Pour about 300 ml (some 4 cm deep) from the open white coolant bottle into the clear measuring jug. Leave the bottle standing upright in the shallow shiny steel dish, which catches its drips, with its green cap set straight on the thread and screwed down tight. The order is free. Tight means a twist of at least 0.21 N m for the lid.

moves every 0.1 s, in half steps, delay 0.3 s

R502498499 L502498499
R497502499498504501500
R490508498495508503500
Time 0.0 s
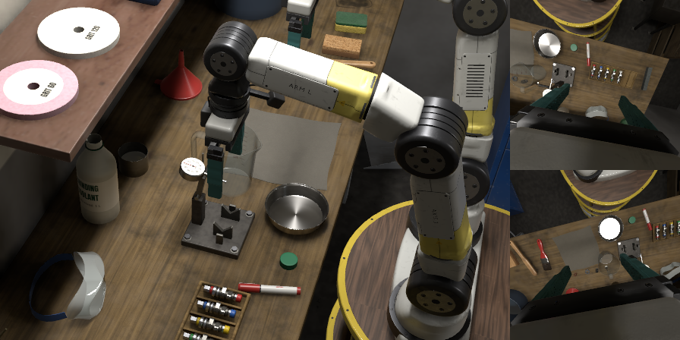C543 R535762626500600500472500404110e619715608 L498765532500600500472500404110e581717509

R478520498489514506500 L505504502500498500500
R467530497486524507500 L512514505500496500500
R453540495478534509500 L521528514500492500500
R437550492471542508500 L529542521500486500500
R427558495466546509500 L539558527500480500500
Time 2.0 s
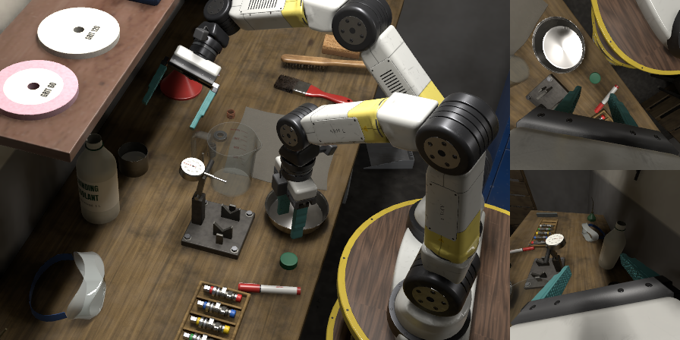C543 R462810622456550425410471533110e568746633 L534829561500600500538500407062e591715509

R441542470473510491500 L504538498
R452540460482506496500 L502524499
R465536458490504498500 L501512497
R475530461
R485518472 L502498499
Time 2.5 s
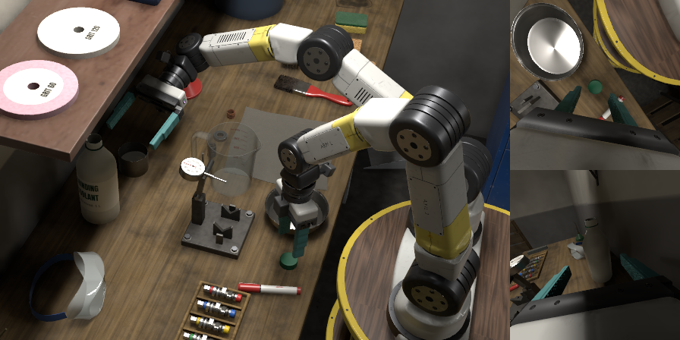C543 R442823617451528418414498551110e552771639 L536845562500600500540500408062e582716515

R493512481
R497506490500500500500
hold
hold
R504498498
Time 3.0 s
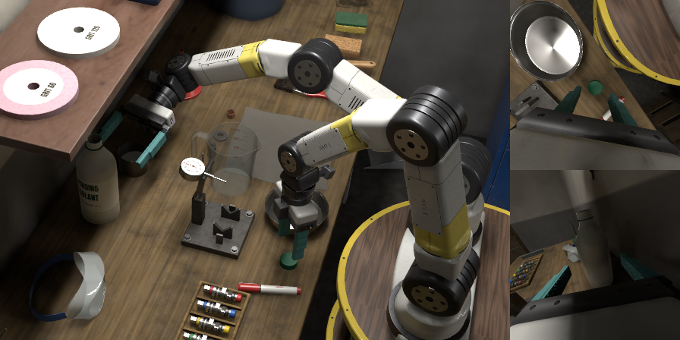C543 R436829610450526417414500552110e547778637 L536846562500600500540500408062e580717516

hold
hold
R502498499 L504498498
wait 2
R503498496
R498500492
R493502483 L501500497
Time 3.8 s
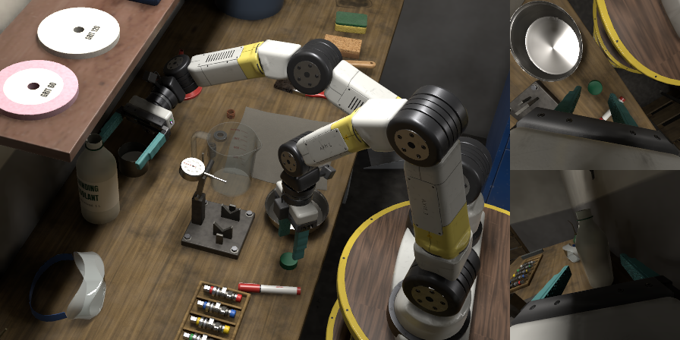C543 R436829610450526417414500552110e547779636 L536845562500600500540500408062e581717515

R487506471 L501506497
R480510461 L502514499
R474512450 L502526499
R471514448 L504536498
R474512450 L504538498
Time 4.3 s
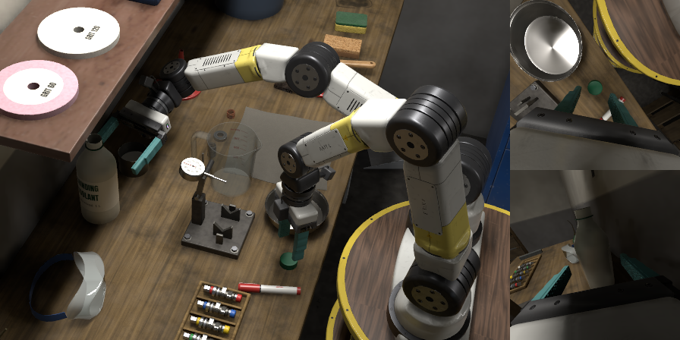C543 R433831605450526417414500552110e546780635 L536846561500600500540500408062e580717516

R477512456 L502536499
R481510463 L502530499
R486508469 L502522499
R493502481 L502514499
R496502488 L502508499
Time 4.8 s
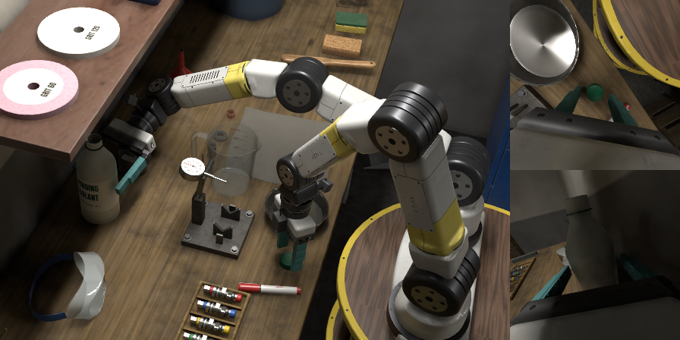C543 R426835592450526417414500552110e540786628 L536856561500600500540500408062e574719520

L502504499
hold
R504496498
R504496498500500500470 L502498499500498500472
hold
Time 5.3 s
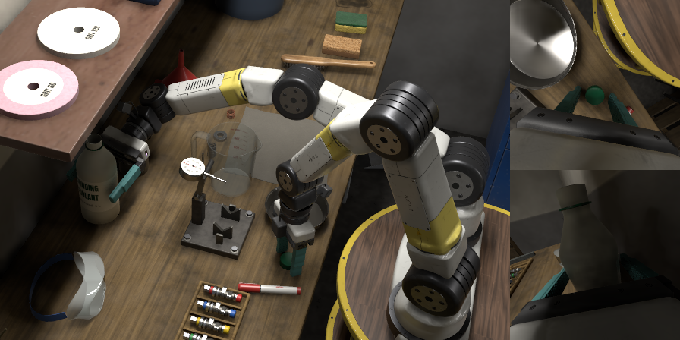C543 R423836589450526417414500552110e539788626 L536859561500600500540500408062e571720522

hold
hold
hold
hold
L503500501501500502492
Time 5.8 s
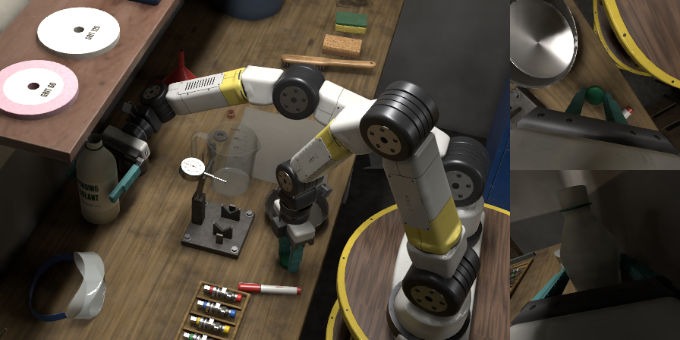C543 R423836589450526417414500552106e539788626 L536859561500600500541500409039e571720522

R502500499500500500492
hold
hold
R503494501500500500504 L502492499
R505488504 L502482499
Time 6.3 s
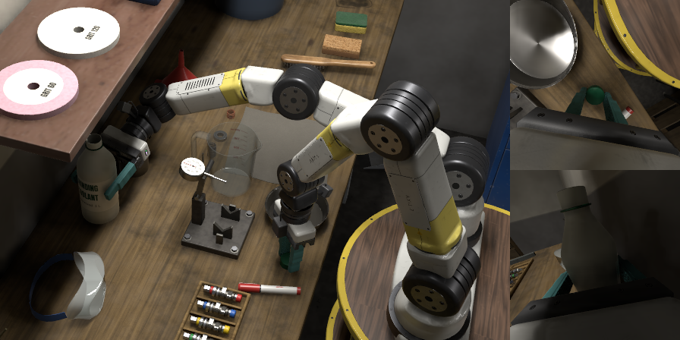C543 R423836589450526417414500552084e539788626 L536859562499600500541500409039e571720522

R508476507 L502466499
R512460510 L502454499
R514448513 L504440498
R514440518501500502500 L504430500499496498500
R516434521e512468501 L503424501499490498500
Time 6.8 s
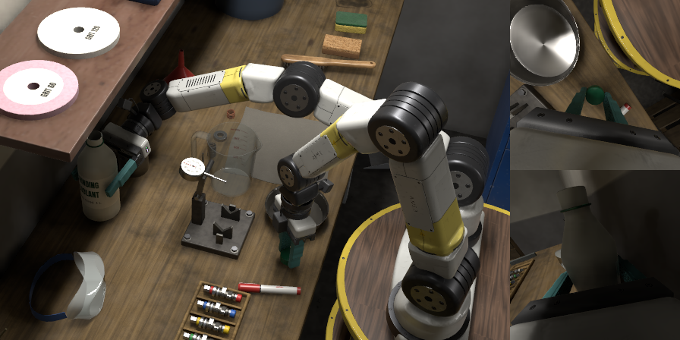C543 R424833590450526417414501552084e539787626 L536854562499600500541500409039e574719520

R519434524501502502500 L504426503500484500500
R526442529502504504500 L505432504500478500500
R534452539504506507500 L505438504500474500500
R542464550507510510500 L506442503500470500500
R552474557508512512500 L506446503500466500500
